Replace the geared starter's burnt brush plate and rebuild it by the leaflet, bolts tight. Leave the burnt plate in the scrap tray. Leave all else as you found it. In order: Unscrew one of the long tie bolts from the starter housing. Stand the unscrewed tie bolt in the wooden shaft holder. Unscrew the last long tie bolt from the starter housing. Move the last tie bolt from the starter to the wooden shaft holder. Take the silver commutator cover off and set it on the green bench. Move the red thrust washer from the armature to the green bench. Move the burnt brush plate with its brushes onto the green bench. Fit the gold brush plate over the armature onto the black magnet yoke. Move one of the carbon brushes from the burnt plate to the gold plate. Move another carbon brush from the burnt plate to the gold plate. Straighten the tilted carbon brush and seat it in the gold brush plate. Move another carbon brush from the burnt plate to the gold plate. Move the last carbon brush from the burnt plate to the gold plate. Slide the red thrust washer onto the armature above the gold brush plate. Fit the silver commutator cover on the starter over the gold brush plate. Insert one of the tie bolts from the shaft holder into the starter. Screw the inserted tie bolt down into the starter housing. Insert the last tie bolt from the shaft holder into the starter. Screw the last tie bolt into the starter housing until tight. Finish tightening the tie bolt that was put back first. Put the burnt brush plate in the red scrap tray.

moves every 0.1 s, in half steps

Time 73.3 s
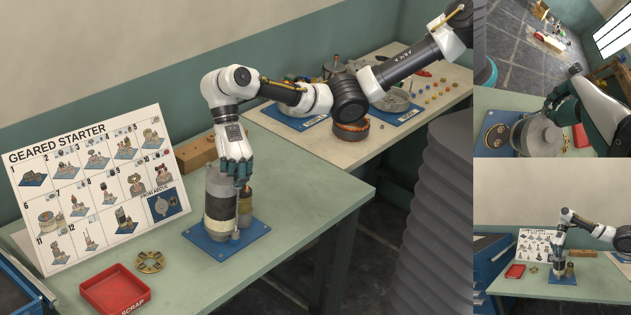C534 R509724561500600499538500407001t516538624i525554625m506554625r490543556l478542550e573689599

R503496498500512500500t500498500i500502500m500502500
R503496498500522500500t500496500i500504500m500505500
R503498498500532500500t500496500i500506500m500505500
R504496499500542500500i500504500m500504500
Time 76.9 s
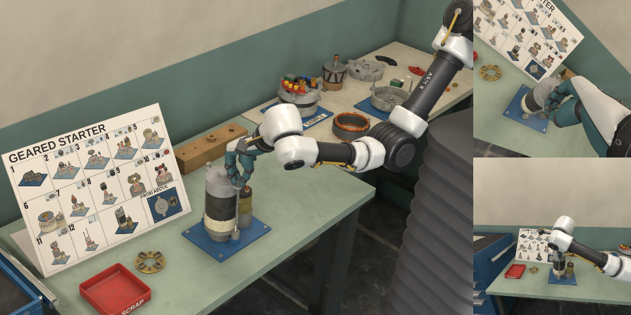C534 R510724560501600499425501566003t516538624i524556625m506555625r490540563l479540557e599704571

R504498502499388503500t500513495i498492497m499493496r500500497l501500498
R504498502499386503500t500514495i498492497m499492496r500500497l500500498
R503496501501386502500t500515494i498492497r500500497l500500498
R501496502500388500500t500515495l500500498
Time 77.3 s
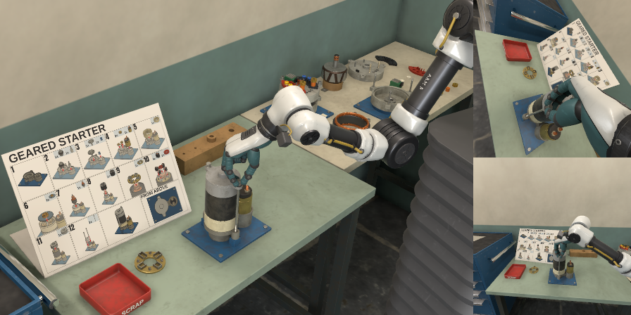C534 R510725561500600500400500493001t516539624i524555625m506554625r490540560l479540555e602710587

R501496502500388500500t500514495r500501497l500501498
R501496502500386500500
R501496502500386500500
R500496500499388498500r499501498l500501498
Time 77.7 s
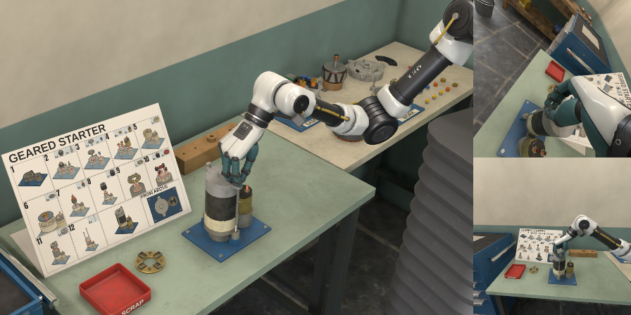C534 R510724561500600500435500424001t515539624i524555625m506554625r491541558l479541553e593706607

R500496500499386498500
R500496500499388498500
R500496500498392501500r500502499
R499496498498410501500
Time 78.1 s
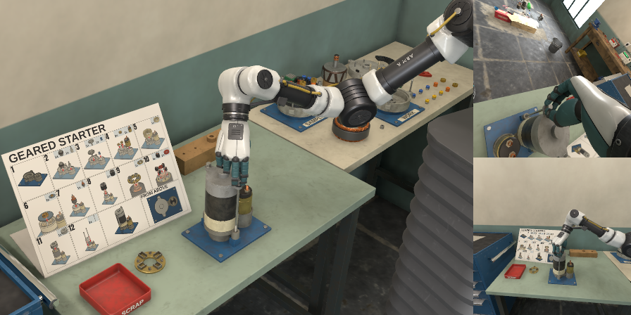C534 R510724561500600500507500400001t515539624i524555625m506554625r490542556l478541551e579694606

R501496497498432501500
R502496499500460500500
hold
hold
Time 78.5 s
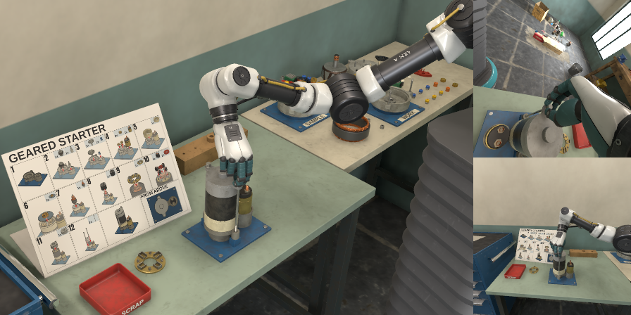C534 R509724561501600499538499408001t515539624i524555625m506554625r490543556l478541551e573688599

R502496499501500502500t499512496i498493498m500495498
Rt499509497i498494498m500496498
hold
R502496499500502500500t499505499i499497499m500498499
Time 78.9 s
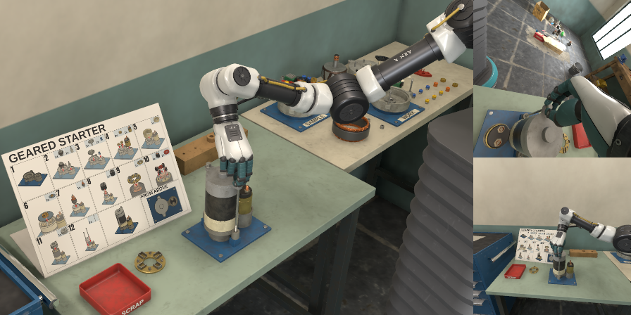C534 R509724561500600499538499408001t515538624i524556625m506554625r490543556l478541551e573688599

R503496498500504500500t500501500i501500500m500499500
R503496498500508500500t500498500i500502500m500502500
R503496498500516500500t500496500i500504500m500505500
R503498498500526500500t500496500i500505500m500505500
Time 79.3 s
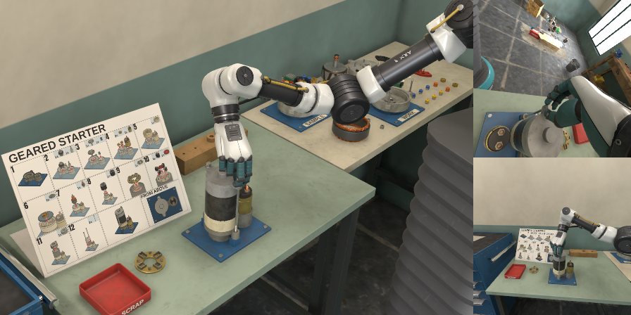C534 R509724561500600499531499405008t515535624i524559626m506557625r490543556l478541551e574689600

R504498499500534500500
R504498499500554500500i500502500m500503500r500499501l500499501
R504496502500582500500m500503500r500499502l501498503
R506496501500600500500t500499500r500498506l501498505
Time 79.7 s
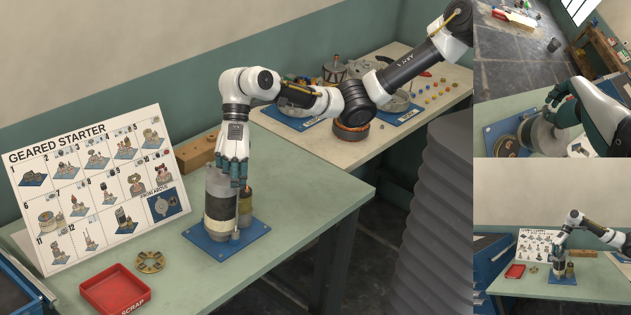C534 R509724561500600500486500401013t515533624i524561626m506561625r490542557l478540553e581696607

R504496499500608500500r500499504l500499503
R505496497500608500500m501501500r500497504l500500502
R504498495500608500500r500498503l500500502
R502498496500608500500t500499500r500499503
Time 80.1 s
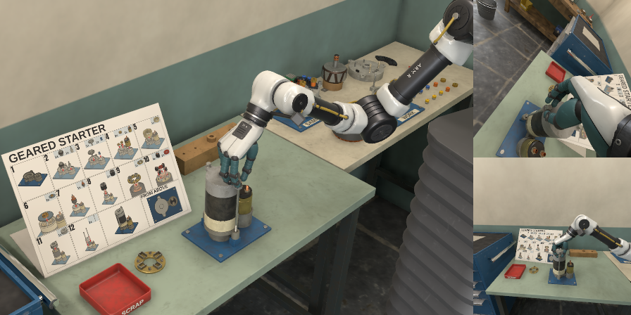C534 R510724561500600499422499437014t515533624i524561626m507562625r490539563l478539556e594706606

R503498498500610500500r500500502
R503498498502610499500r500500502l500500502
R503498498502610499500r500500502
R502498496502610499500
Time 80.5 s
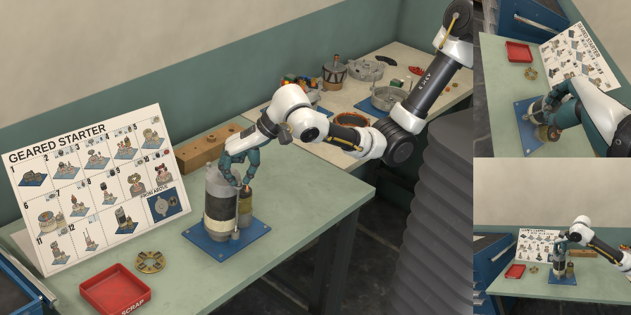C534 R510724561499600498400499509015t515532624i524561626m507562625r490539565l478539558e602710586

R502498496502608496500r500501501l501500501
R502498496502608496500
R502496496503610498500
R502498496502604499500
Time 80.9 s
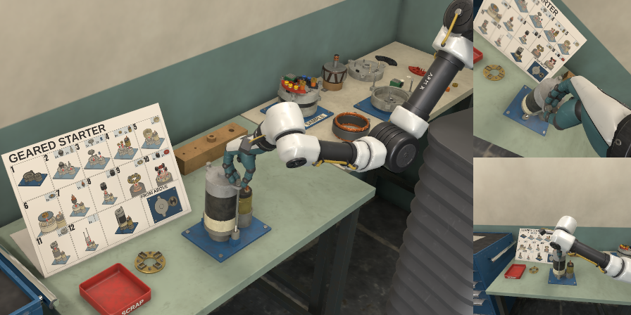C534 R510724561500600499434500575015t515532624i524561626m507562625r490540566l479539559e599704571

R503496498502594499500
R504496499502570499500
R504494499502536499500
R504496499500510500500
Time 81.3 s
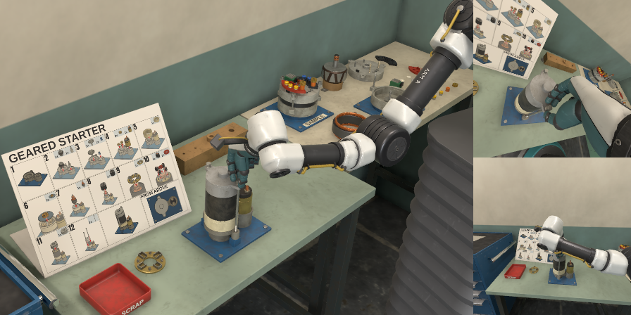C534 R510724560500600500469500595015t515532624i524561626m507562625r490540566l479539559e591696565

hold
hold
hold
hold
R501498497
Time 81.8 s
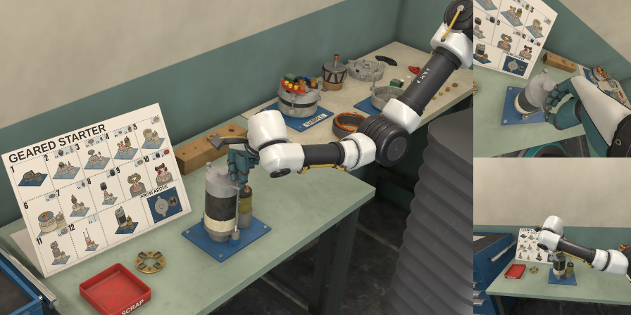C534 R510724560500600500469500595015t515532624i524561626m507562625r490540566l479539559e591696565

hold
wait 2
Rt500505500i499494500m500495500
hold
Ri500494500m500495500
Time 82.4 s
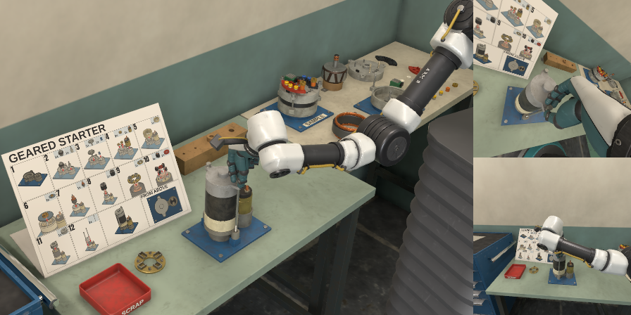C534 R510725560500600500469500595008t515535624i524557626m507559625r490540566l479539559e590696565

Rt500504500i500494500m500495500
Rt500501500i500497500m500499500
Rt500505498i499497498m499498498r500500499l500500499
Rt500506498m499498498r500500497l500500497
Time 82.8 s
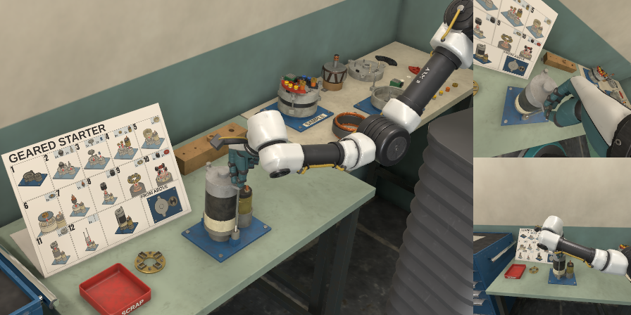C534 R510724560500600500469500595005t515536625i524554626m507557626r490540566l479539559e590696565

R504494499t500507498i499497498m500496498
R504494499500498500500t500505499m500497500r500500497
R506494501r500501498l500501498
R504494499500492500500t500505499
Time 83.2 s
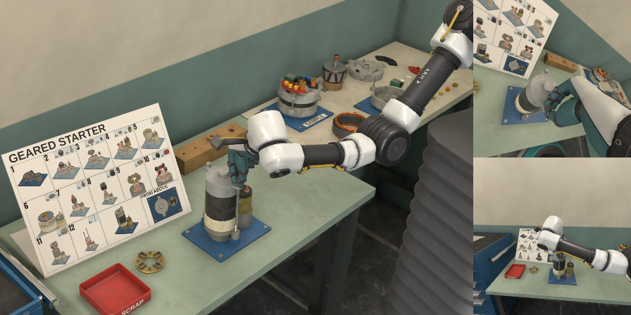C534 R510724560500600500468500595004t515537624i524555625m506556625r490540562l479540556e591696565

R504494499500484500500i499496499r500501498
R504494499500476500500
R504494499500466500500t500506498i499495499
R504496499500448500500l500500499
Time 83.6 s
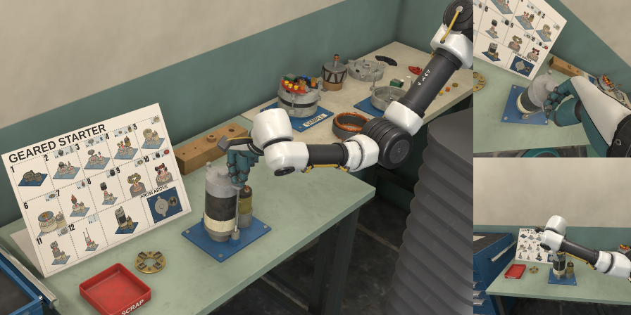C534 R510724560500600500453501588003t516537625i524555626m506556626r491541560l479540555e593699566

R506496501500420500500m500497499r499501499
R504496502500400500500
R504496502499392503500t499506498i499494498
R504496502499392503500
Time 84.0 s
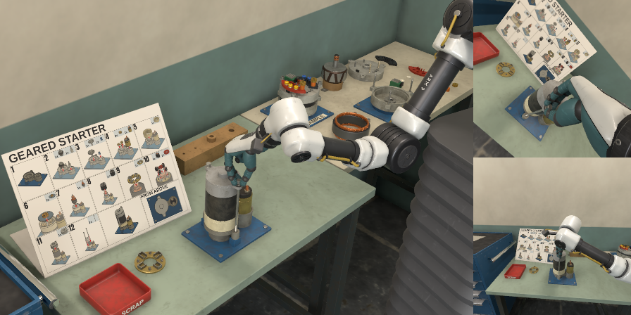C534 R510724560501600500410501544002t516537624i524555626m506555625r490542560l478540554e601707575

R503496501498392501500
R501496502500392500500
R501496502500390500500
R503496501498392501500
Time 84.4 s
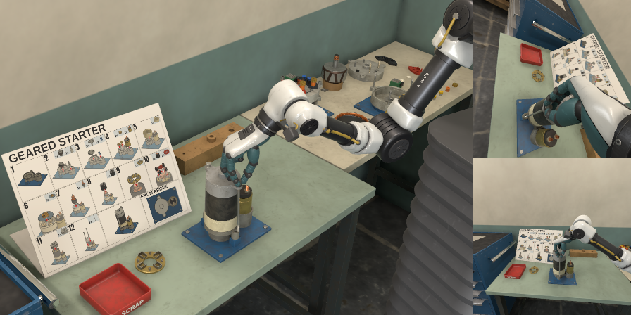C534 R510724561501600501404501470002t515538624i525554626m506555626r490542560l478540554e600710593

R503496501498394501500
R502496499498404501500
R502494499497424499500
R502494499497448499500
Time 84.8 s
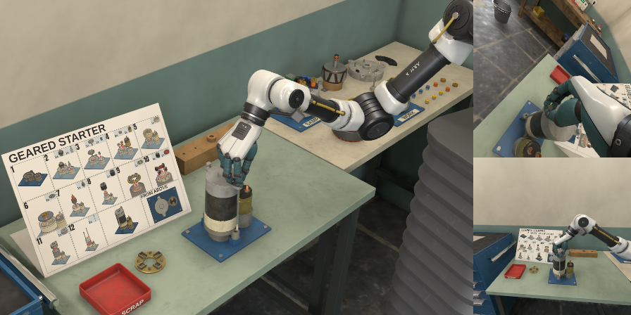C534 R510724561500600500442500418002t514538624i525554626m506555626r490542560l478540554e591704608

Rt502506498r500500499
hold
R503496501500500500500t502504499i498497499m500498499
Rr500500501
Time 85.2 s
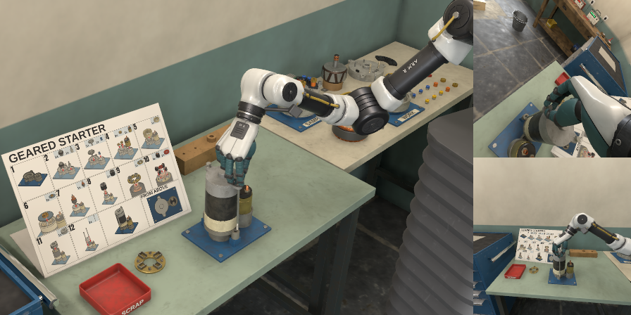C534 R510724561500600500451500413002t515537624i524554626m506555626r490541559l478540554e589703610

R503494501l501500501
R503482501t501505499m500499499
R503466501
R502446499
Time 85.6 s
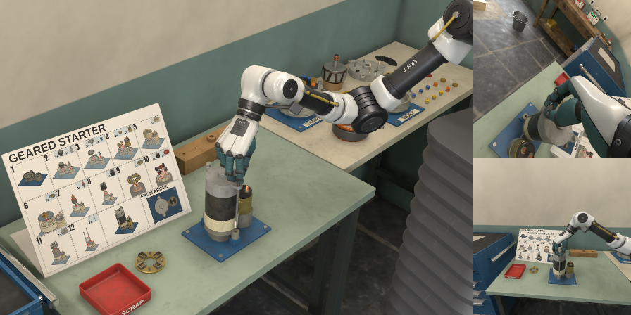C534 R510721561500600500451500413003t515537624i524554626m506555625r490541560l479540555e588702610

R502428499
R503412498
R503402498
R502402499500502500500
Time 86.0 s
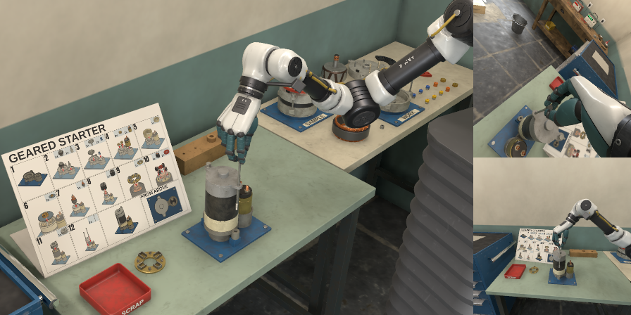C534 R510705561500600500451500413003t515537624i524554626m506555625r490542560l479540555e582697610

R502408499
R503424501
R503434501
R502446503500504500500
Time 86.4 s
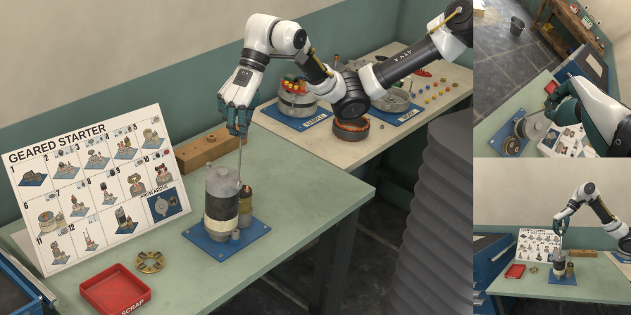C534 R510690561500600500450500413003t515537625i524554626m506555625r490542560l479540555e576691608

R499454513500508500500
R493462532500512500500
R487468552500514500500
R482474573500518500500
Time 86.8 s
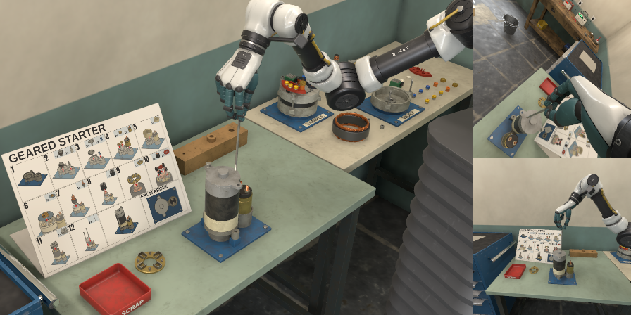C534 R508682567500600500444500417003t515537625i524554626m506555625r490542560l479540555e573686614

R476482589500522500500
R470492598500524500500
R468500602500524500500
R467512600500526500500
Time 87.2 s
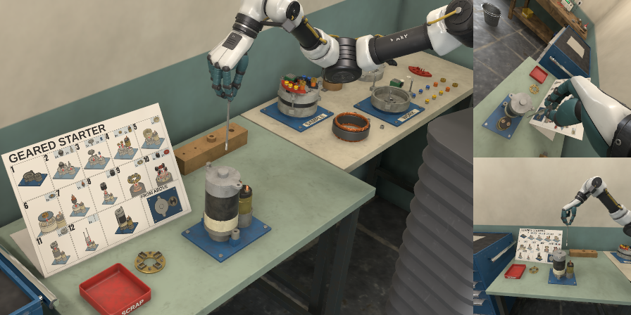C534 R501681587500600500431500427003t515537625i524554626m506555625r490542560l479540555e575678635

R468524598500528500500
R468536595500530500500
R469544592500530500500
R469552589501530502500
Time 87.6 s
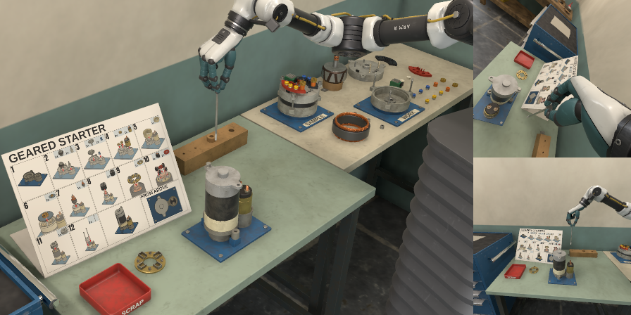C534 R494688607501600499418500443003t515537625i524554626m506555625r490542560l479540555e582669651

R470558586501530502500
R470560586501528502500
R472558587500528500500
R474554586500526500500t501506498m500498499
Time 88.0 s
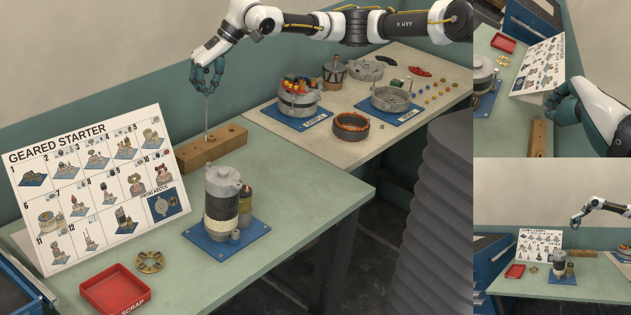C534 R488700625500600499408500460003t515537625i524554626m506555625r490542560l479540555e586666656

R475550587502524499500m500497499r500500499l500500499
R480542580503518501500
R483534575501516502500
R485526566501514502500
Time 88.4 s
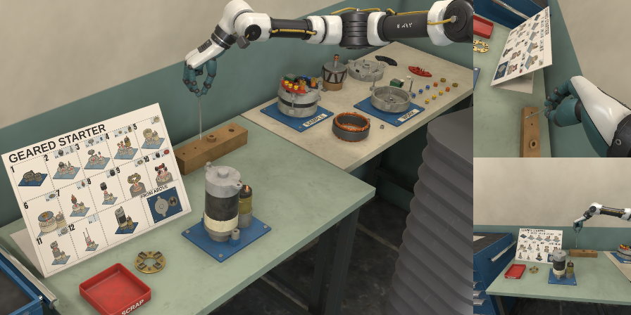C534 R483710642501600499404500474002t515537624i524554626m506555625r490541560l478540554e586668656

R488518557501512502500t500504499m500498499
R492514542501510502500
R495512532502508499500r500500501l501500501
R499512516500506500500
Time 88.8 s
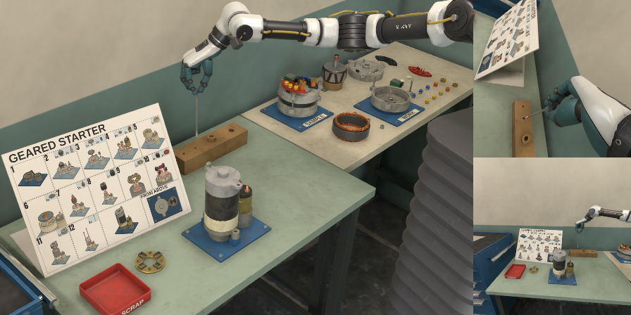C534 R480714652500600500402500481003t515537624i524554626m506555625r490541560l478540554e584669653

R502514503
R503510498
R503502498
hold
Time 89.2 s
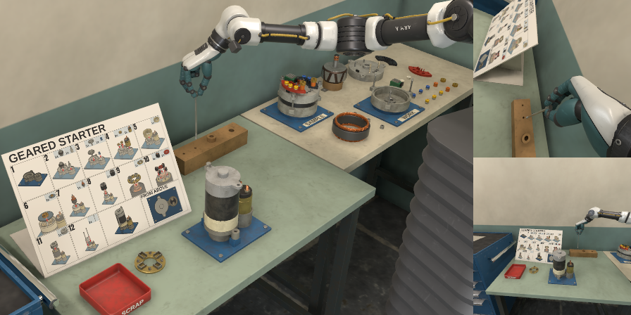C534 R480717652500600499402500482003t515537624i524554626m506555625r490541560l479540555e584671652

hold
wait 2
R504494499
hold
R504494499
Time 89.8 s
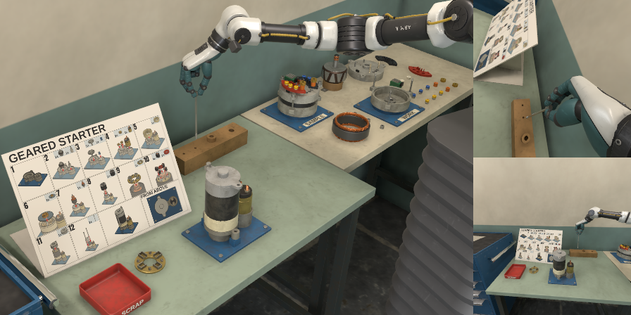C534 R480716653500600499402500482003t515537624i524554626m506555625r490541560l479540555e584670652

hold
hold
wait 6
R503504493
R502512492
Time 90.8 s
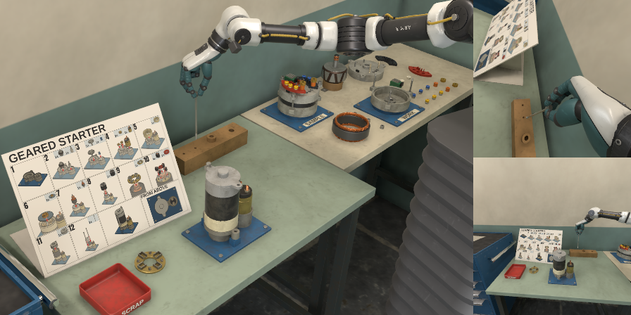C534 R480717652500600499402500482003t515537624i524554626m506555625r490541560l479540555e584671652

R502518492
R502520492
R503520493
R502518496
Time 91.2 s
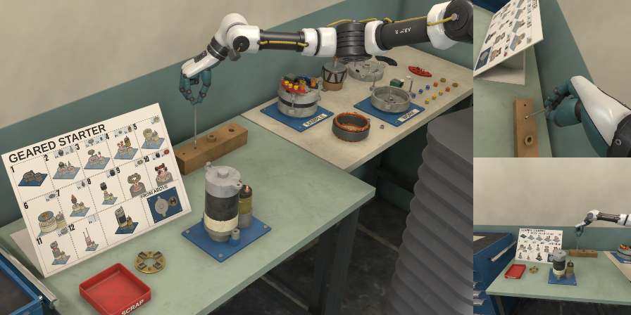C534 R480722651500600499402500482003t515537624i524554626m506555625r490541560l479540555e584674650

R503514498
R503510498
R504504499
R504502499
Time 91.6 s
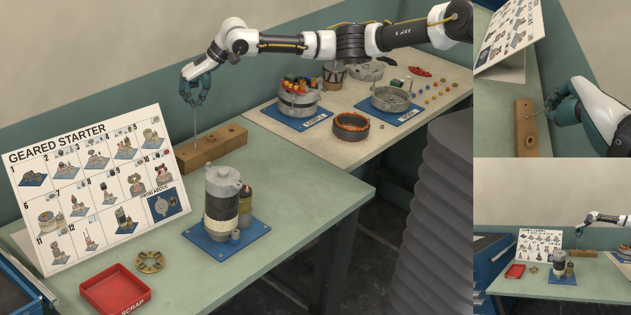C534 R479724651500600499402500482003t515537624i524554626m506555625r490541560l479540555e583675649

Rt501506499
Rt501507498r500500499
Rl500500499
R503498498
R505490497
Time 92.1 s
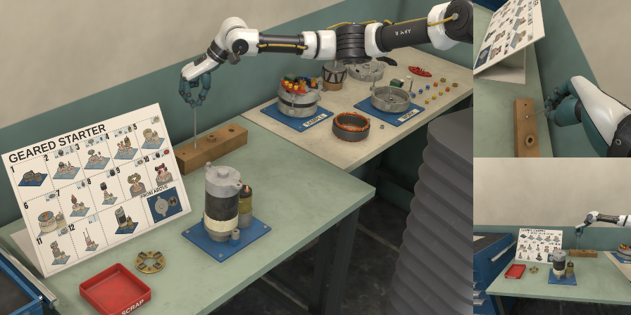C534 R479724651500600499402500482002t515537624i524554626m506555625r490541560l479540554e583675648

R503480498
R504470499t501505498
R504466499
R505470497l500500501
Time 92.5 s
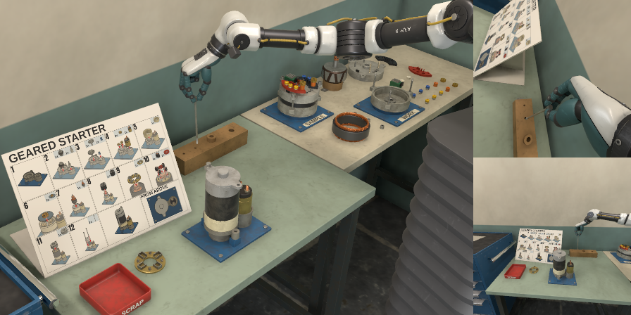C534 R480719651500600499402500482003t515537624i524554626m506555625r490541560l479540554e584673650

R503476498t501505499
R503482498r500500501
hold
hold
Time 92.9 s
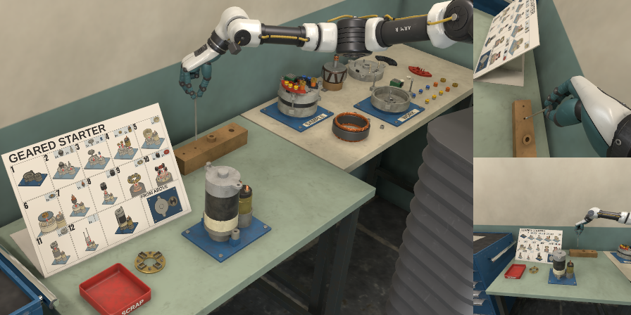C534 R480717651500600499402500482003t515537624i524554626m506555625r490541560l478540555e584671651

hold
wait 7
R502502499
R502510499
R501518497
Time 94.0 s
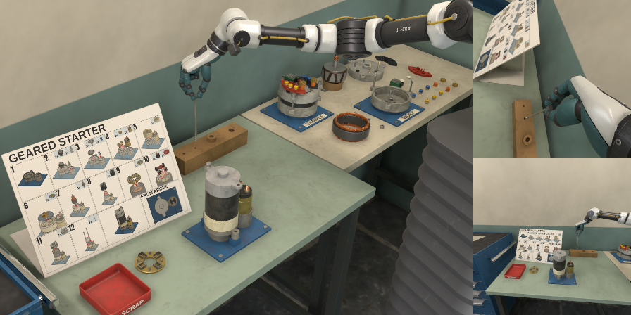C534 R479719651500600499402500482003t515537624i524554626m506555625r490541561l478540555e584672651

R501518497
R502518499
R503516498
R503512498
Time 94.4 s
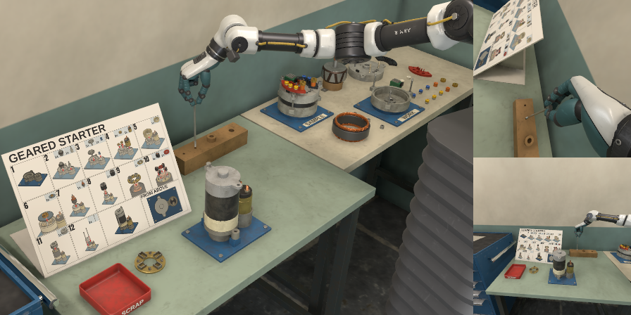C534 R479723651500600499402500482003t515537624i524554626m506555625r490541561l478540555e583674648

R504510499
hold
hold
hold
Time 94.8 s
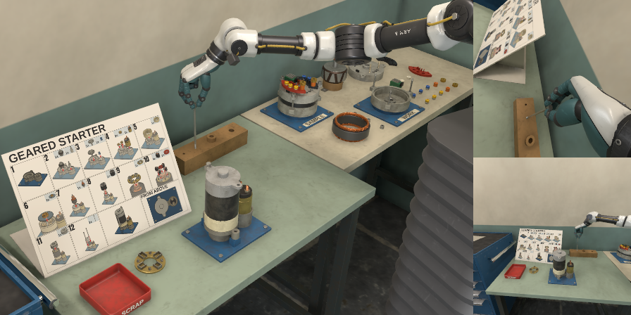C534 R479725651500600499402500482003t515537624i524554626m506555625r490541561l478540555e583675648

R503496498
R503500498
R504504499
R504508499
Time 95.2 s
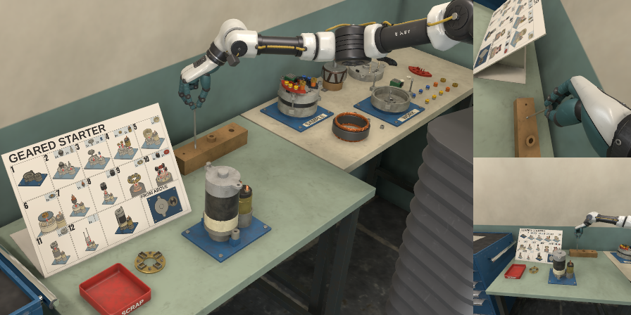C534 R479726651500600499402500482003t515537624i524554626m506555625r490541561l478540555e583675648

R506508501
R506508501499500503500
R507506500
R507506500498500504500
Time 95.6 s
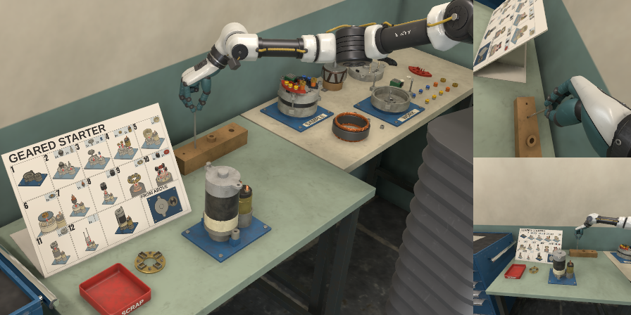C534 R480728652499600499402499482003t515537624i524554626m506555625r490541561l478540555e584676648

R507508500
R507508503
R506508501498500501500
R506508501
